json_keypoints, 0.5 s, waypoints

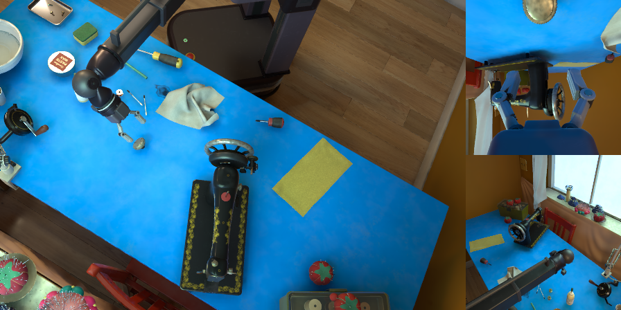R 537 663 110, -53 47 -71, -67 -74 0, 57. Camera 564 1207 1250, -23 -33 -92, -95 26 14
{"arm": {"points": [599.7, 607.2, 195.1, 562.4, 691.8, 109.5, 511.1, 634.7, 109.9]}}

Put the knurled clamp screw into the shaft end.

{"arm": {"points": [602.4, 604.3, 105.2, 564.4, 690.9, 22.0, 512.8, 634.2, 21.8]}}
